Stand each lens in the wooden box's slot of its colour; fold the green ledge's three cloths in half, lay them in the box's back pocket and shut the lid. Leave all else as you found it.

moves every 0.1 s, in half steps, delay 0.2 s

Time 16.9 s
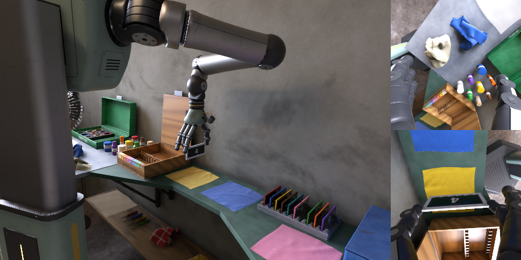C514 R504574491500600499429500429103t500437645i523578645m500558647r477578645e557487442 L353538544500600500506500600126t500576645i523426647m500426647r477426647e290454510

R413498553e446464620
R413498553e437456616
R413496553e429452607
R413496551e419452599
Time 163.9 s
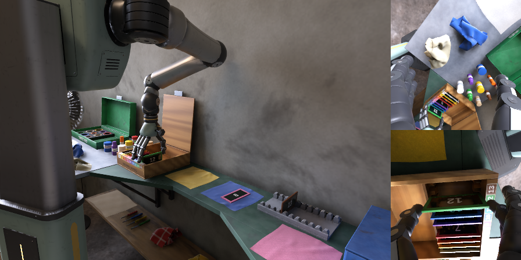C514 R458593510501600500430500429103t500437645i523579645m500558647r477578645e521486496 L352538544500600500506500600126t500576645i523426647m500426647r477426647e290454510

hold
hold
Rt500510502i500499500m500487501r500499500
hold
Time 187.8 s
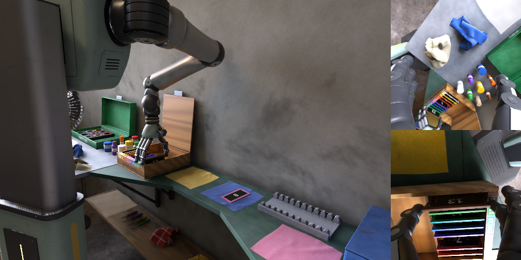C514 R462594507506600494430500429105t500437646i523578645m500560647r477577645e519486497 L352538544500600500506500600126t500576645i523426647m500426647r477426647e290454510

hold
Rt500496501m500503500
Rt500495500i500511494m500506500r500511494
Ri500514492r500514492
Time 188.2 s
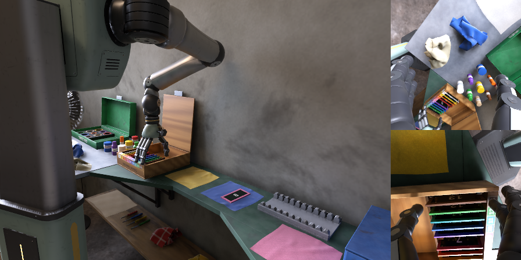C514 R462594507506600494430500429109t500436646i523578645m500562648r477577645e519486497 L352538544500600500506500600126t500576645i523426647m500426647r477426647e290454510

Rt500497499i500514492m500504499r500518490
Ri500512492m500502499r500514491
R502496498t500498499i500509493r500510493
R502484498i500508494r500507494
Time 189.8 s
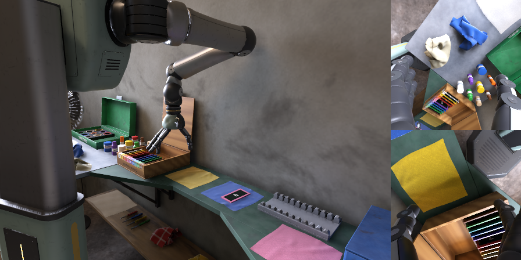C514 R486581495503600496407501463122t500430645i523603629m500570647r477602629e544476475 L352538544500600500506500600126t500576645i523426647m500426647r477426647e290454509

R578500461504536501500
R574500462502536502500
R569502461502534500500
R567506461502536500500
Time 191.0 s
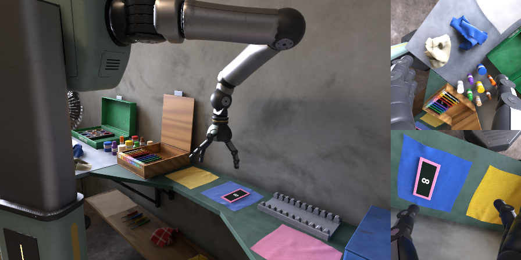C514 R529586472500600500410500543122t500430645i523603629m500570647r477602629e560475418 L353538543500600500506500600126t500576645i523426647m500426647r477426647e290454510

R545520464500536500500
R538518467502530500500
R531512475502524500500
R523508481500518500500
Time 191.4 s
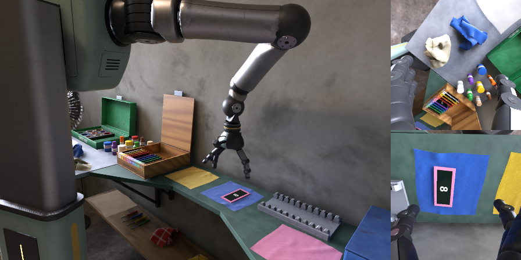C514 R539591464500600499425500566122t500430645i523603629m500570647r477602629e559475408 L353538543500600500506500600126t500576645i523426647m500426647r477426647e290454510

R514506487500512500500
R505502493500506500500
hold
R500498498
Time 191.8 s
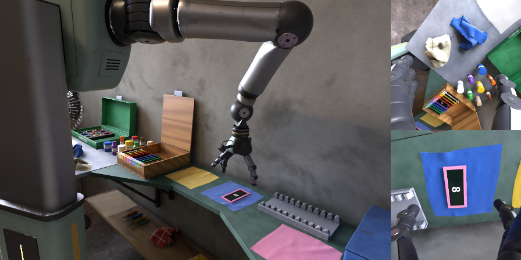C514 R544593460500600500435500576122t500430645i523603629m500570647r477602629e558475404 L353538543500600500506500600126t500576645i523426647m500426647r477426647e290454510

hold
hold
Rt500499500m500501500
Rt500497500m500502500
Rt500496500m500503500
Rt500496500m500503500
hold
Rm500501500
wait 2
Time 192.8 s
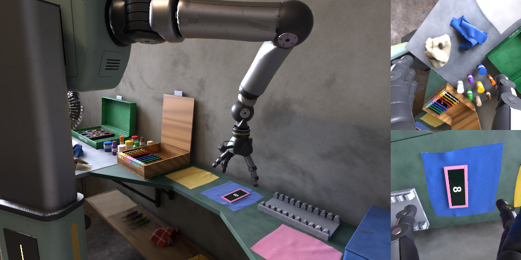C514 R545593460500600500436500577126t500424645i523603629m500574646r477602629e557475403 L353538543500600500506500600126t500576645i523426647m500426647r477426647e290454510

R498500498t500503500m500498500
R498502498t500506500m500494500
R500506498t500509500m500491500
R500508500t500510500m500490500
R498508500t500510500m500490500
R498510498t500509500m500489500
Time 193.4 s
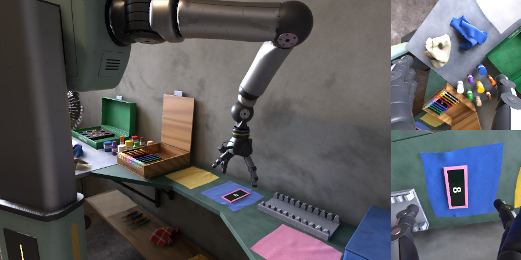C514 R544594460500600500436500577121t500430645i523603629m500568647r477602629e558475404 L353538543500600500506500600126t500576645i523426647m500426647r477426647e290454510

R499510496t500507500m500489500
R500510498t500506500m500488500
R498510500t500506500m500488500
R498510500t500507500m500488495
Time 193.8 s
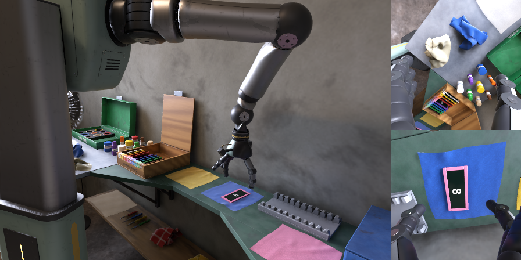C514 R544596460500600500436500577097t500440645i523603629m500555647r477602629e558475405 L353538544500600500506500600126t500576645i523426647m500426647r477426647e290454510

R500508498t500508499m500490492
R500510498t500509499m500496495
R498510498t500509497m500498496
R498510498t500509495
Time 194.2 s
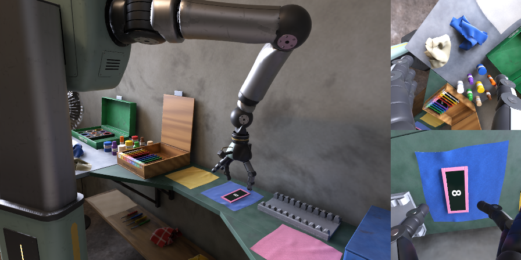C514 R544599460500600500436500577076t500447645i523603629m500540643r477602629e558476407 L353538544500600500506500600126t500576645i523426647m500426647r477426647e290454510

R498510498t500503498m500498499
R498510498t500502502i500499501m500494499r500498502
R500510498t500503496i500500499m500501500r500501500
R500510498t500504499i500499500m500497500r500499500
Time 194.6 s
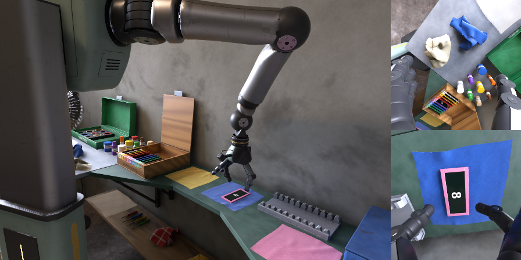C514 R544601460500600500436500577064t500457642i523603629m500538639r477602629e559477409 L353538543500600500506500600126t500576645i523426647m500426647r477426647e290454510

R498510498t500507498i500497502m500495499r500498502
R498508498t500500498i500502498m500502500r500500499
R500508500t500499497i500502498r500504496
R500506500i500502498r500504496
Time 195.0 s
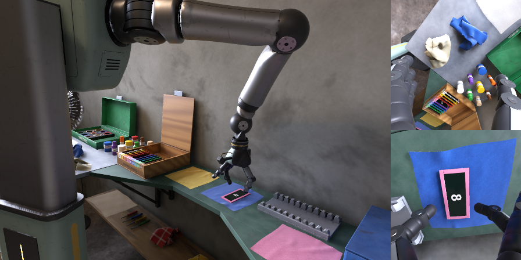C514 R544604460500600500436500577057t500460641i523598633m500535639r477600632e559478411 L353538543500600500506500600126t500576645i523426647m500426647r477426647e290454510

R498504498t500499498i500502498
Rt500500499
R500500498
hold
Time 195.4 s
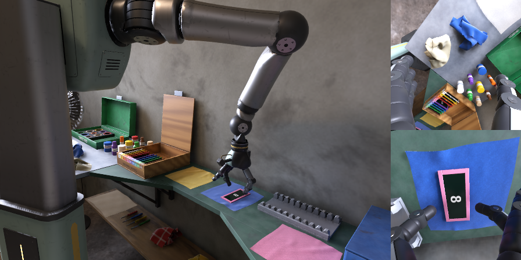C514 R544605460500600500436500577060t500460638i523596635m500538639r477599632e559478412 L353538544500600500506500600126t500576645i523426647m500426647r477426647e290454510

hold
hold
hold
R498498498
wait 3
R498500498
R498504498
R498506498
R498508498502498500500
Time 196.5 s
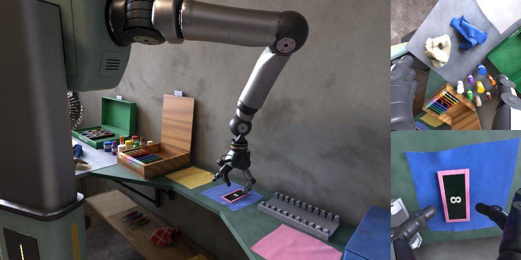C514 R544606460500600500436500577060t500460638i523595635m500538639r477599632e559478412 L353538543500600500506500600126t500576645i523426647m500426647r477426647e290454510

R497508497
R497508497
R495510497
R495508497
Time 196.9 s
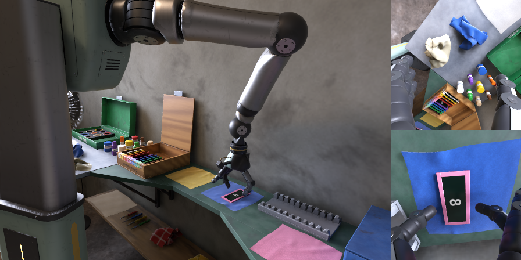C514 R544608460500600501435500576060t500460638i523595635m500538639r477599632e559479413 L353538544500600500506500600126t500576645i523426647m500426647r477426647e290454510

R498504498
R500504498
hold
R500502498
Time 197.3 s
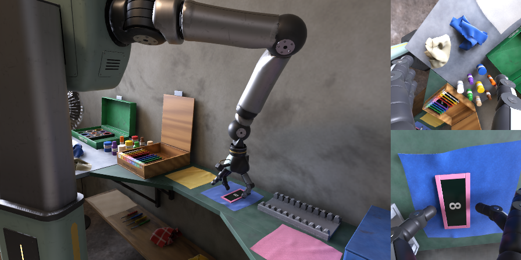C514 R543610460500600501435500576060t500460638i523595635m500538639r477599632e559480414 L353538544500600500506500600126t500576645i523426647m500426647r477426647e290454510

R498504498
R498504498
R500504498
hold
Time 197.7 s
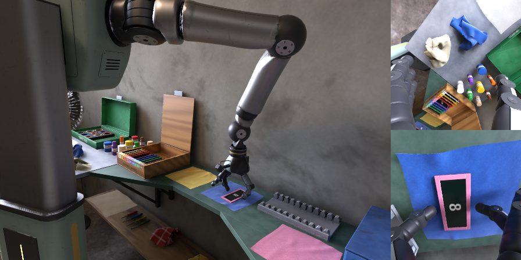C514 R543611460500600501435500576060t500460638i523595635m500538639r477599632e559480415 L353538543500600500506500600126t500576645i523426647m500426647r477426647e290454510

R500502498
R498504498
R500498498
hold
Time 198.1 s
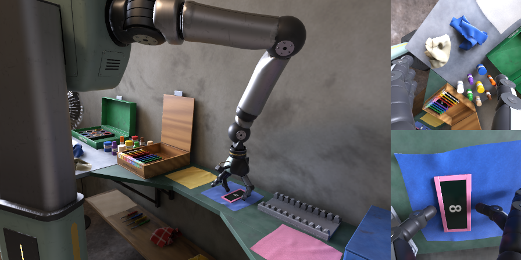C514 R543611460500600500435500576060t500460637i523595635m500538639r477599632e559480415 L353538544500600500506500600126t500576645i523426647m500426647r477426647e290454510

hold
hold
hold
hold
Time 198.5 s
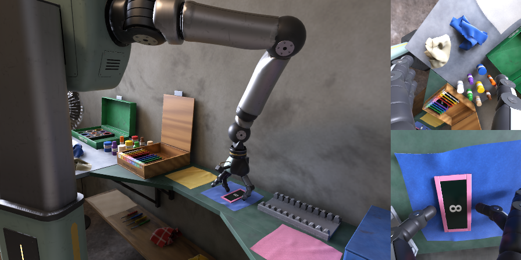C514 R543611460500600501435500576060t500460637i523595635m500538639r477599632e559480415 L353538543500600500506500600126t500576645i523426647m500426647r477426647e290454510

Rt500501499i500507494m500499499r500503497
R498500500502500502500t500505494m500496494
R498500498503500503500t500508492m500492492
R500500498t500510493m500490493
R500500498t500508495m500490496
Rt500506498m500491499
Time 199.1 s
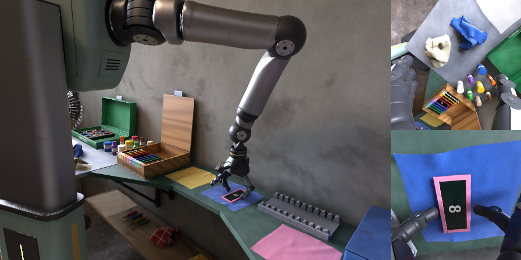C514 R543611460499600502435498576049t500466632i523600632m500532633r477599633e559480414 L353538544500600500506500600126t500576645i523426647m500426647r477426647e290454510

Rt500504500m500495500
Rt500503501m500496500
Rt500504501
Rt500505500m500498499
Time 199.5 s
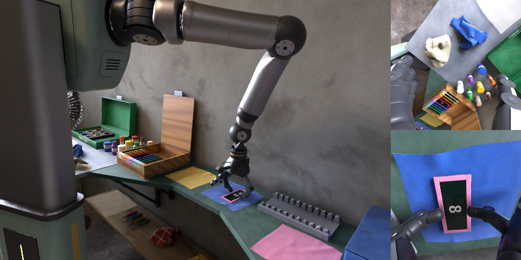C514 R543612460499600502435498576033t500473628i523600631m500523631r477599633e559480414 L353538544500600500506500600126t500576645i523426647m500426647r477426647e290454510

R500500498t500500501m500499500
Rt500502500
Rt500500499i500501499m500497499r500503497
R498500500t500500499i500502498m500501500r500504496
R498502500t500501500i500503497m500501500r500503498
